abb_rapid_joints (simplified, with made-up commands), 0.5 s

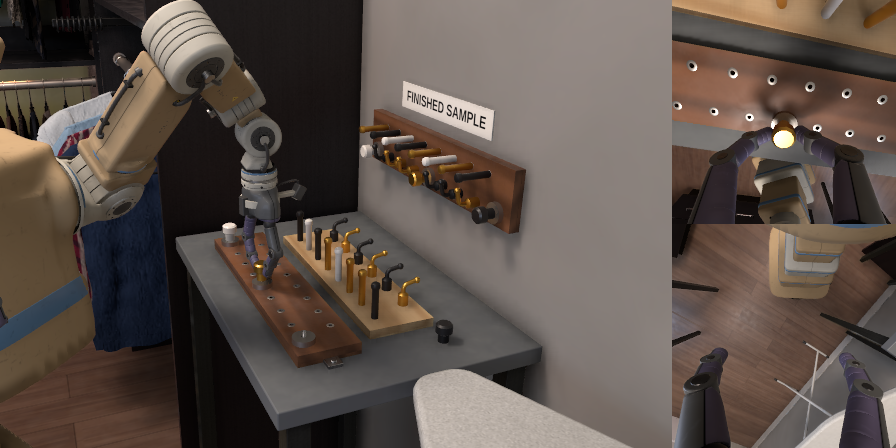R joints 161 5 -117 89 -76 67 75, 324 -123 1105, 0 0 -100, 0 100 0, 126, tips 0 -74 146, 0 74 147. L joints 142 -3 93 139 50 30 -74, 174 483 918, 0 0 -100, 95 -30 0, 21, tips 0 19 145, 0 -19 146. Torso joints 381. Base. Camera 919 -323 1423, -55 75 -36, 81 59 1
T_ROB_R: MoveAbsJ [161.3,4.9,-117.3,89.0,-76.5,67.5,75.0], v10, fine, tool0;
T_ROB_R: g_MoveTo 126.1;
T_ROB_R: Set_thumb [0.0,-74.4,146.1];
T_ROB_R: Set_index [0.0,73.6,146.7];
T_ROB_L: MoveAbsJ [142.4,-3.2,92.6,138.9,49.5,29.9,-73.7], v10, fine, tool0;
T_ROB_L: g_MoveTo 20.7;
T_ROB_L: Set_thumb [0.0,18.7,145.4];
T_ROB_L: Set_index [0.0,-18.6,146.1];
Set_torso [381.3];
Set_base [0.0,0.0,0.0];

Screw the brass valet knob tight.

T_ROB_R: MoveAbsJ [161.4,5.0,-117.2,89.1,-76.5,67.4,75.1], v10, fine, tool0;
T_ROB_L: MoveAbsJ [142.3,-3.4,92.3,138.9,50.1,30.4,-136.3], v10, fine, tool0;
T_ROB_L: g_MoveTo 6.1;
T_ROB_L: Set_thumb [0.0,-1.4,136.6];
T_ROB_L: Set_index [0.0,9.9,132.7];
Set_base [-0.1,0.0,0.0];
